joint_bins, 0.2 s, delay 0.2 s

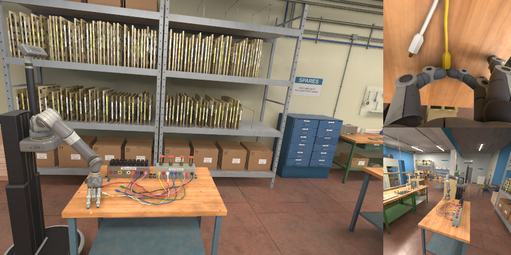R joints 61 68 38 108 109 -46 -52, 478 -248 9, -2 -8 -100, 14 -99 7, 0, tips 0 -13 158, 30 100 174, 0 9 160, -30 96 176. Torso joints 978. Base. Camera 861 -1674 925, 18 95 -24, 98 -17 8

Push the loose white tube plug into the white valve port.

128 128 128 128 128 128 128 26 128 126 128 128 139 121 128 132 128 128 138 122 128 128 128 128
